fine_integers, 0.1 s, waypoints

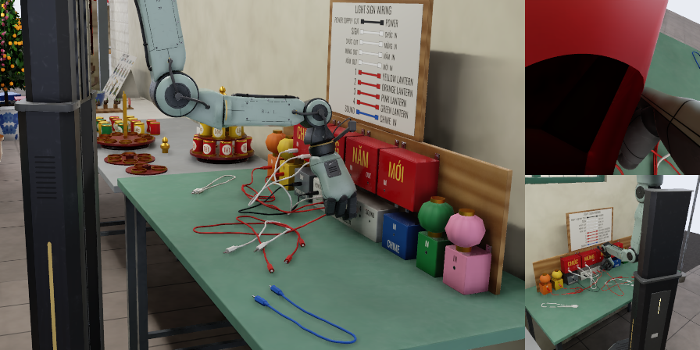R 534 109 39, 7 45 -89, 33 -85 -41, 0, tips 23 44 129, 26 66 132, 8 54 76, -13 52 67. Base. Camera 314 -1598 546, 1 97 -23, 100 -1 2
53401,10871,3912,-26522,-4248,-1927,0,2312,4404,12885,2593,6609,13181,802,5376,7572,-1342,5183,6742,0,0,0

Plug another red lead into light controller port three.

52999,10675,3912,-26572,-4263,-2024,0,2712,6404,11585,2893,4609,11781,800,5374,7582,-1340,5179,6751,0,-1,0
